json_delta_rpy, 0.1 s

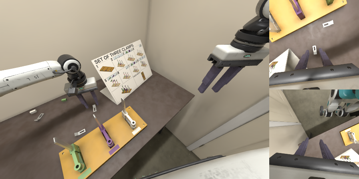R 339 -370 1068, 0 0 -100, 15 99 0, 50. L 509 152 891, -1 0 -100, -16 99 0, 46. Base. Camera 149 -18 1336, 68 -16 -72, -22 -97 0

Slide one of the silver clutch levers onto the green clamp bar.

{"left": {"position": {"x": 0.0, "y": 0.3, "z": -0.7}}}
